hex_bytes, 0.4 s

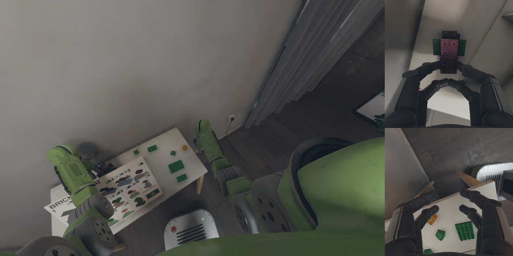R 56 843 439, -1 100 -1, 19 -1 -98, 44, tips 18 -30 147, 18 30 146, -18 30 147, -18 -30 147. L -548 785 258, 1 100 1, 82 0 -57, 24, tips 18 20 146, 18 -21 146, -18 -6 141, -18 4 141. Base. Camera 913, 0 81 59, 100 0 0

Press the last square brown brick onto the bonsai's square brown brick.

805801800800800800A7880080080080080080080080080080080080080582C879800800800EC5800800800800800800800800800800800800800800800
